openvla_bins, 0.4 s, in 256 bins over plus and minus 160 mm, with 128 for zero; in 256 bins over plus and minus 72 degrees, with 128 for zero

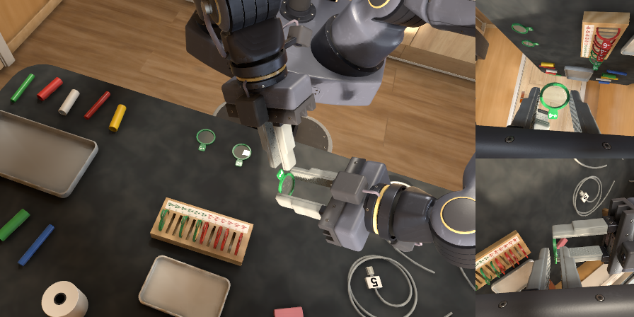R 62 0 563, 25 82 51, 76 16 -63, 12. L 80 42 580, -76 -16 63, -50 76 -41, 37. Camera 659, 7 -53 -84

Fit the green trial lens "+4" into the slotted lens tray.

130 132 131 128 127 128 28 128 128 128 128 128 128 67
